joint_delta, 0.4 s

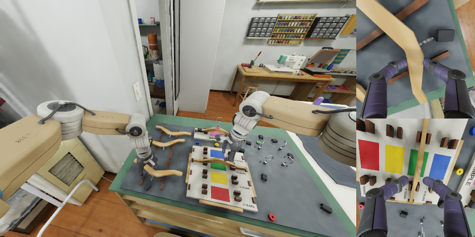R joints 92 8 -106 58 -72 11 135, 487 -144 143, 3 9 -100, 99 13 4, 25, tips 0 -21 146, 0 21 147. L joints 83 27 -109 91 -67 -7 126, 384 223 53, 0 -1 -100, -88 47 -1, 23, tips 0 20 145, 0 -20 145. Torso joints 630. Base. Head 11 38. Camera 103 18 651, 77 15 -63, 19 -98 0

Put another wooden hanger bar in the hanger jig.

R531611518685616553293501t500500500i500500500 L555512474550545550232486t500475489i500536481 B500500500
